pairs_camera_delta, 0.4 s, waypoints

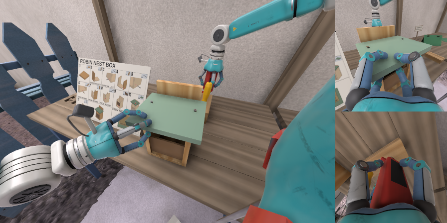R 216 -139 581, -1 78 62, 99 11 -12, 49, tips 0 -31 123, 33 0 123, 0 31 123, -33 0 123. L -56 31 290, 81 -35 47, 42 -20 -88, 17, tips 0 17 121, 19 0 122, 0 -13 123, -13 0 122. Base. Head -42 38. Camera 1249, 0 -79 -62

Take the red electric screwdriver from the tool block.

R: position x=+0 y=+1 z=+0 rotation rx=+0.0 ry=+0.0 rz=+0.1 grip=-13 thumb thumb_x=+0 thumb_y=+5 thumb_z=+0 index index_x=-6 index_y=+0 index_z=+0 middle middle_x=+0 middle_y=-8 middle_z=+0 ring ring_x=+6 ring_y=+0 ring_z=+0 | L: position x=+0 y=+0 z=-1 rotation rx=+0.1 ry=+0.5 rz=-0.6 grip=-15 thumb thumb_x=+0 thumb_y=-35 thumb_z=-32 index index_x=-46 index_y=+0 index_z=-53 middle middle_x=+0 middle_y=+45 middle_z=-58 ring ring_x=+43 ring_y=+0 ring_z=-55 | base forward=+0 left=+0 turn_left=+0.0
